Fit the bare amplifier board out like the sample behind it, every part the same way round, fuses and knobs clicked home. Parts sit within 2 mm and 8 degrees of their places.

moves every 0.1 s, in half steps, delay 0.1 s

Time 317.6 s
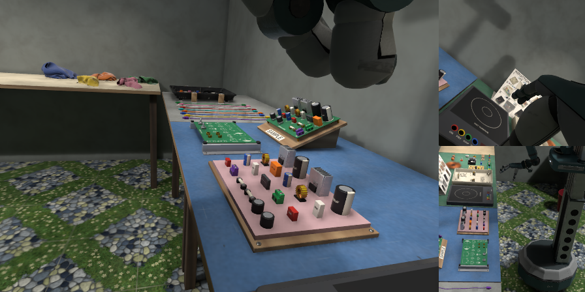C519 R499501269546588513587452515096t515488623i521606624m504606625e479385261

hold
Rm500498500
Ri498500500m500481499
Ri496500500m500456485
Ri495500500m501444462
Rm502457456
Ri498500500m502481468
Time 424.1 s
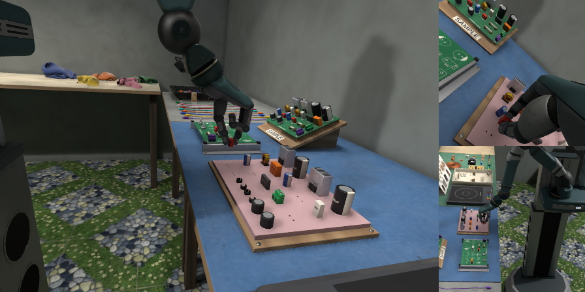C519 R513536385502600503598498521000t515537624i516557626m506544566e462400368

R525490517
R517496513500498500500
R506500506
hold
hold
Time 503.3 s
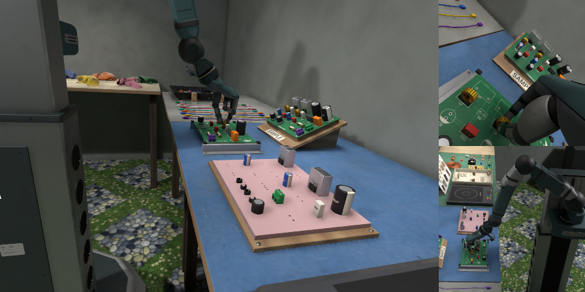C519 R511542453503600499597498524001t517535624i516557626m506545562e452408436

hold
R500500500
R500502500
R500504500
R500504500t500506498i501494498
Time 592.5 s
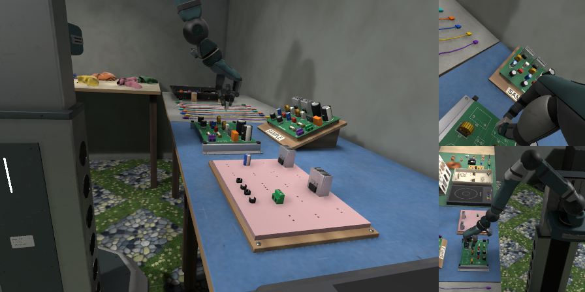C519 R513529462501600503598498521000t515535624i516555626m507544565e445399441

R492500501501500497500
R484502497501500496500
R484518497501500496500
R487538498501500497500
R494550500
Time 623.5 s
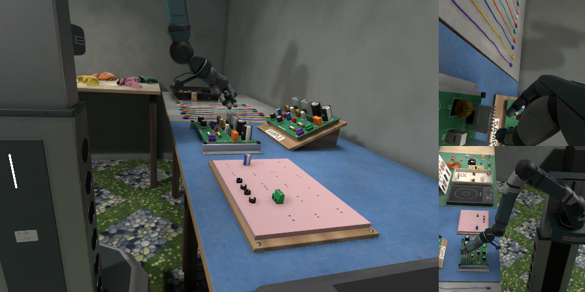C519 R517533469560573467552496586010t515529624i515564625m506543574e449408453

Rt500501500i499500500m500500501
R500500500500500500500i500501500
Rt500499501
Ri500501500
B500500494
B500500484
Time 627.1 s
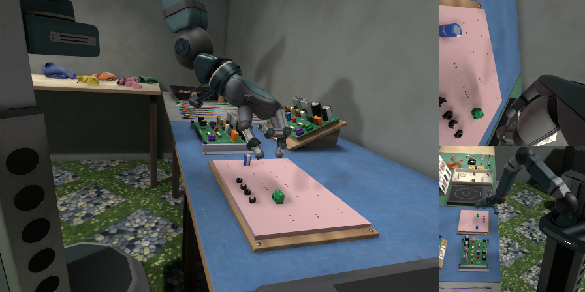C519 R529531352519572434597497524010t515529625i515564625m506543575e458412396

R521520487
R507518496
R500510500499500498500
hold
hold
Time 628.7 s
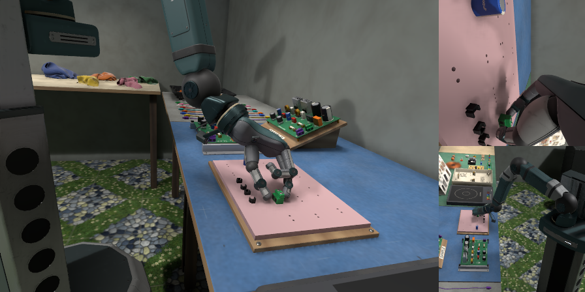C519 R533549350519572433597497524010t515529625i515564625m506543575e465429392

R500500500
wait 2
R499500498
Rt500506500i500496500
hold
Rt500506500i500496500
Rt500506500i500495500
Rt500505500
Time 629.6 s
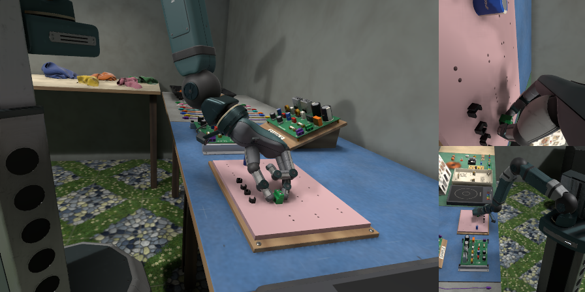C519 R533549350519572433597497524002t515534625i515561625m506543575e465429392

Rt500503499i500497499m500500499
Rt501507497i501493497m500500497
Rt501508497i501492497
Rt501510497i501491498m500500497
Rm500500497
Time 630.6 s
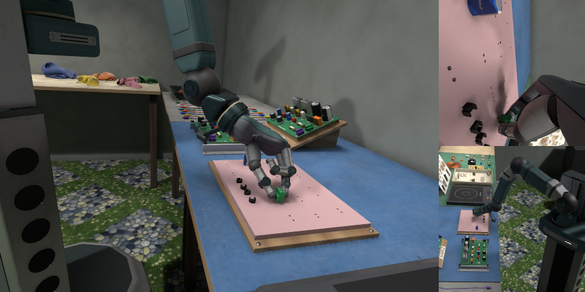C519 R533547350519571433597497524000t515536624i516560626m506544568e464427392

R516432491
R534432481t501509497m500500497
R558454464502502499500
R574480455
R572496457m500501498
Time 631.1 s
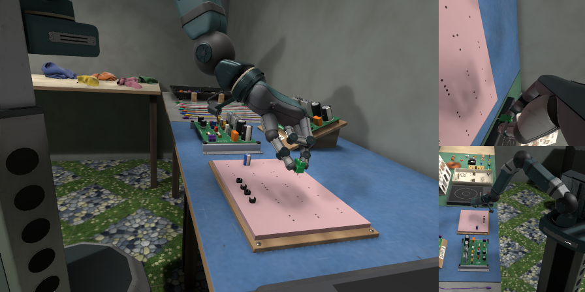C519 R540532346519572433597497524001t515536625i516559626m506544565e461419394

R561498468
R541498478
R525500488500500500500
R513500494
hold
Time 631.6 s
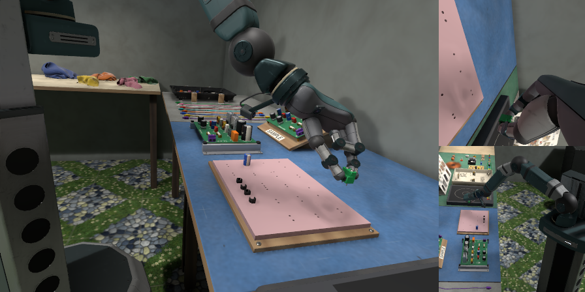C519 R554532338518572433597497523001t515536624i516559626m507545563e464427392

hold
hold
B499500501
B495500504
B490500510
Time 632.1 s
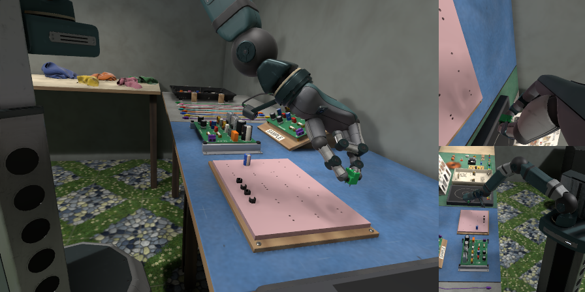C519 R554531338519572433597497524001t515536624i516559626m507545563e464428391

B484500517
B478500524
R501500502 B473499529
B468499535
B462499539
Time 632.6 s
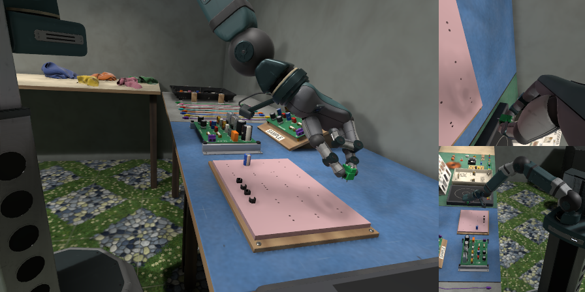C519 R555531342524572435595497531001t515536624i516559626m507545563e461428389

B458498543
B453498549
R501500502 B449497554
B445497557
B441497561
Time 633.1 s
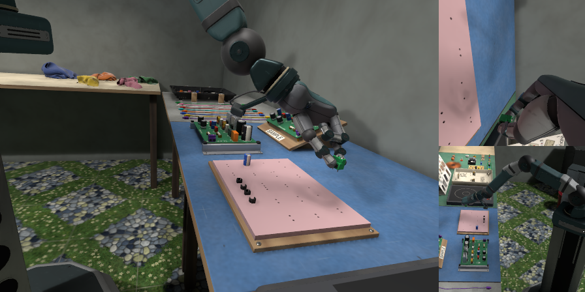C519 R555531353536572441587497549001t515536624i516559626m507545563e453428380

R500500500 B438496563
B434496569
B432495571
B429495573
B428495574
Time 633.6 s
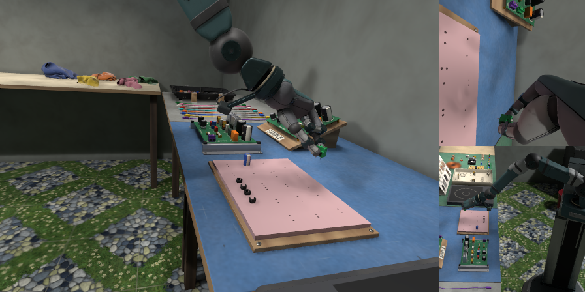C519 R552531365549572451573497568001t515536624i516559626m507545563e447428369

R501500502 B426495575
B425494578
B425494579
R501502502500500500500 B423494579
B423494578
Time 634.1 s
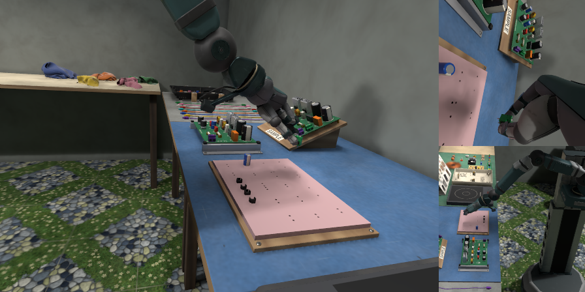C519 R544531378561572467551497586001t515536624i516559626m507545563e443428353

R500500500 B424494578
B426494577
B427494575
Rt501508498i502491497 B428494573
B430495570
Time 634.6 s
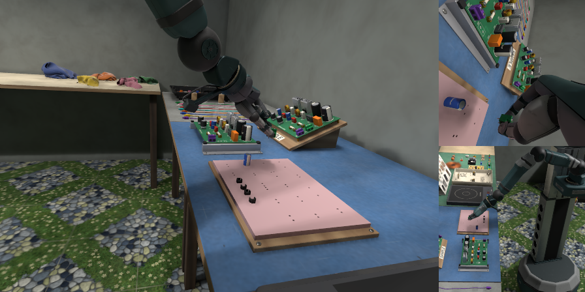C519 R533531389568572486524497597001t515536624i516559626m507545563e444428335

B433495568
B436495566
B439495563
B442496558
R502500499 B446496552
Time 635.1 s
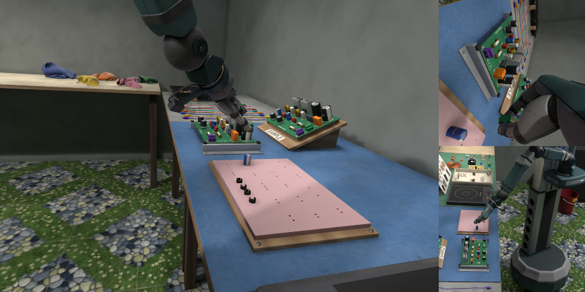C519 R520531396569572505497497600001t515535625i516559626m507545563e449428318

B451497547
B455497543
B459498538
R500500500 B464498532
B470499526
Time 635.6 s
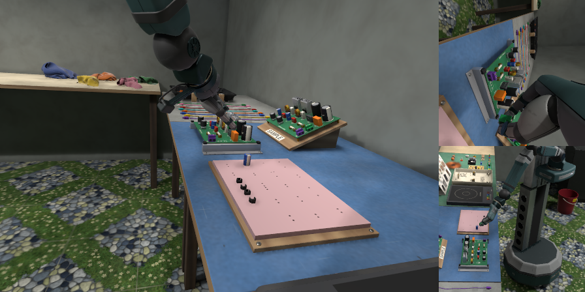C519 R512531399567572517480497598001t515535625i516559626m507545563e455428310

B475499521
B480499516
R502500499 B485499511
B491499506
hold
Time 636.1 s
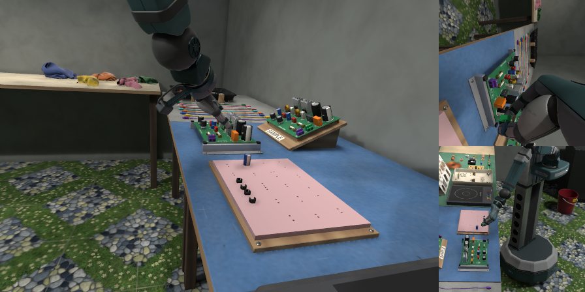C519 R510531398566572521474497596001t515535625i516559626m507545563e458428307

hold
hold
hold
hold
hold
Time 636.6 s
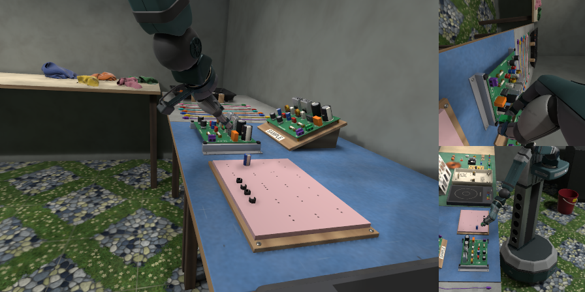C519 R510531398566572520474497596001t515535625i516559626m507545563e459428306

hold
hold
Rt502509497
hold
hold
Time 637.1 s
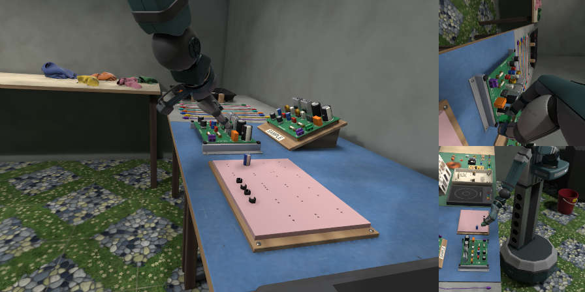C519 R510531399566572521474497596001t516536625i516559626m507545563e459428306

R500500506
R499500517
R498500532500498500500
R497500547500496500500
R494498565503496501500
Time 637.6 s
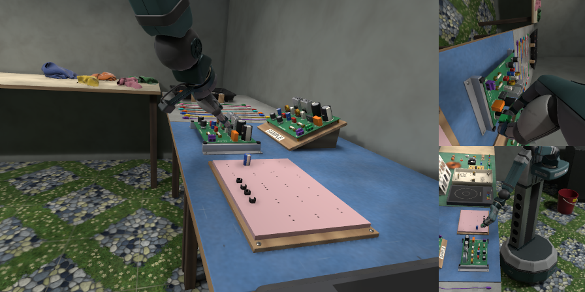C519 R510531403566572521473497596001t516536625i516559626m507545563e458430307

R493502574503496501500
R493520570503496501500
R495540556
R496550533502498499500
R495550512
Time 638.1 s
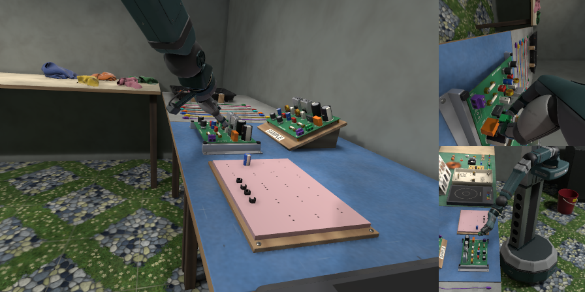C519 R509538420564573524470495595001t516536625i516559626m507545563e457452312

R496538501
R497524499
R500514500
hold
hold
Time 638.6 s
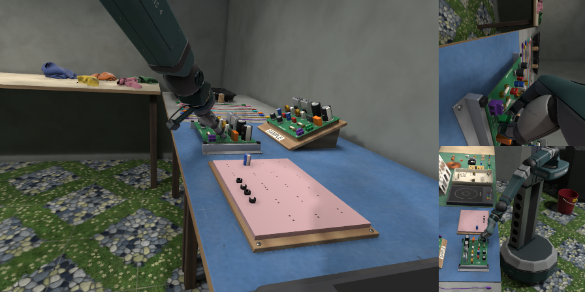C519 R508545420565572525470495595001t516536625i516559626m507545563e457458312

R500500500
hold
hold
R501500497502500499500
R502500493504502501500
R502500493504502501500
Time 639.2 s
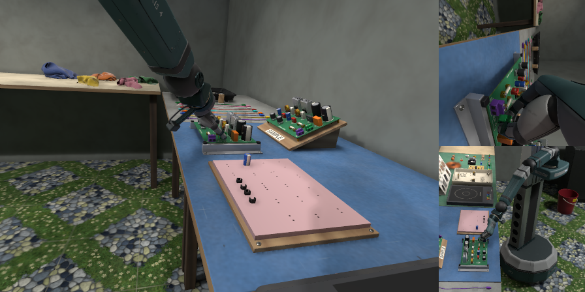C519 R509545420565572525470494595001t516536625i516559626m507545563e457458312

hold
R500500500
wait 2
R500500500
hold
R501502502
R501504502
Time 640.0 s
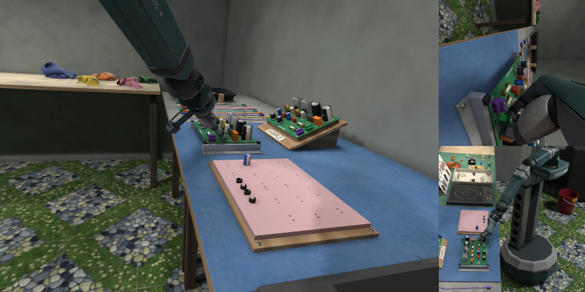C519 R509545420565572526471493595001t516536625i516559626m507545563e457457312

R500504500
R499504498
hold
hold
hold
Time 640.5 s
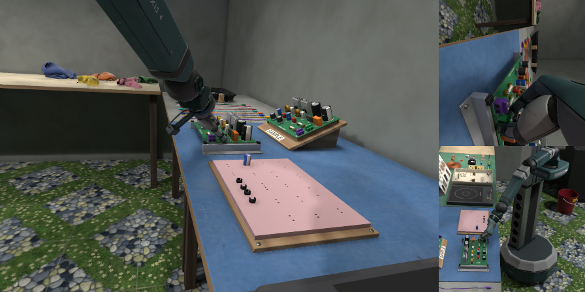C519 R509546420565572526471493595001t516536625i516559626m507545563e457458312

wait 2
R500502500
hold
R500504500
R500504500t501506499i500494498
Rt500502499i500498499
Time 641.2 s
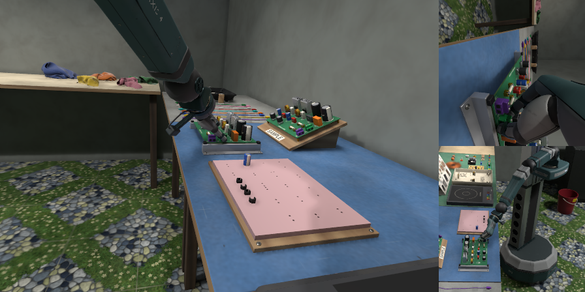C519 R509546420565572526471493595001t516536625i516559626m507545563e457459312

Rt500499500i500501500
Rt500497500i500503500
Rt500495500i500505500
hold
Rm500499503
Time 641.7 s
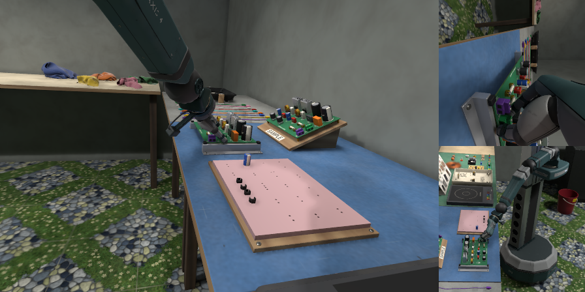C519 R509547420565572526471493595008t516531625i516564626m507545563e457459312

Rm500500504
R500498500i499500500m500499508
R500490500t499500500i499499500
R500478500t499498500i499501500m500501504
R500462500m500500502
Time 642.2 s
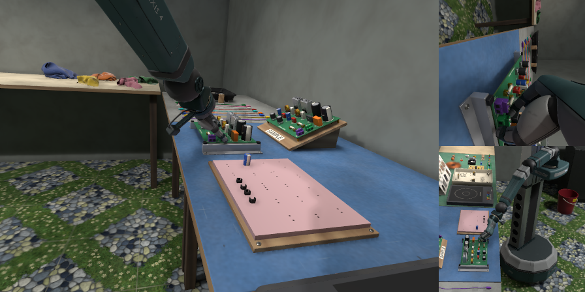C519 R509545420565572526471492595010t515529625i515565626m507544571e457457312

R500446500m500500502
R500424500
R500408500m500500502
R500398500
R501396497499502503500
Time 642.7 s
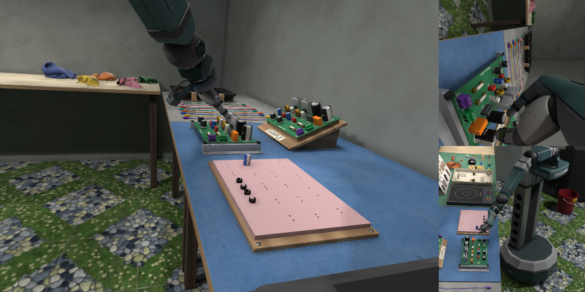C519 R509527420565572526470492595012t515528625i515566626m507544573e457444311

R510406480501512515500
R522422457501524529500
R533452434502536544500
R540480422502548552500
R542496417503554556500
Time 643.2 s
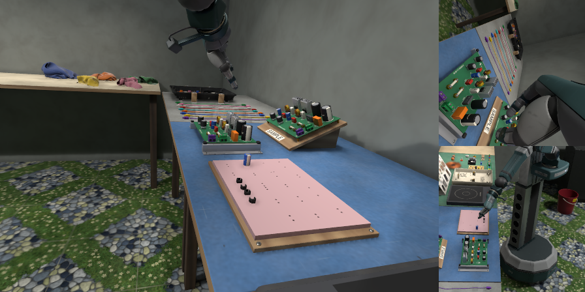C519 R513508409550585515493487599012t515528625i515566626m507544574e457423305

R544498414503556554500
R542498417503556549500
R540498424504552543500
R533498434502546537500
R527500447501538529500
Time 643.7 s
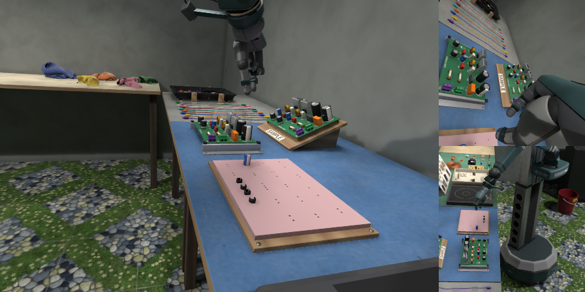C519 R522508388512599503546492589012t515528625i515566626m507544574e463414297

R520498464502526518500
R512500477501516510500
R506500487500508506500
hold
R502500499
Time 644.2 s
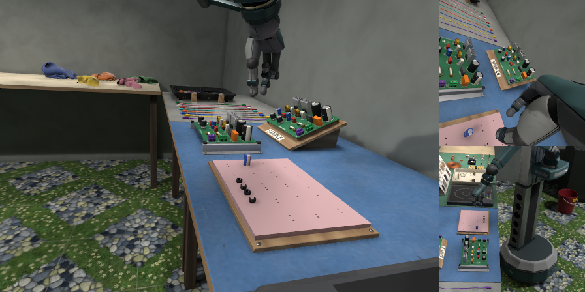C519 R525508381499600503562498579012t515528625i515566626m507544574e466411293

hold
B500500499
B500500492
B500500479
R501500497 B500500463
B500500449
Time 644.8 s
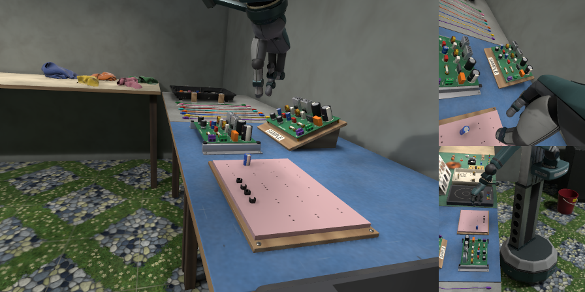C519 R531508377500600503564498577012t515528625i515566626m507544574e470411291

R502500499 B500500438
B500500431
R500500500500500500500 B500500427
B499500426
B499500429
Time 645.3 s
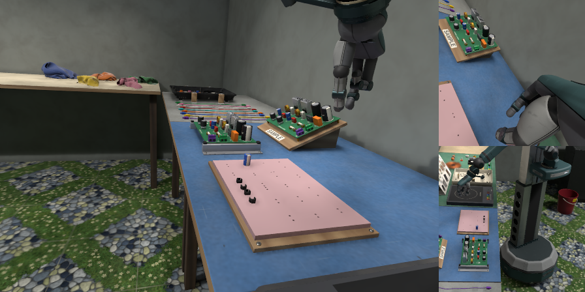C519 R564509350500600503581498559012t515528625i515566626m507544574e484411281

B499500436
B499500445
B499500458
B499500472
R498500501 B499500488
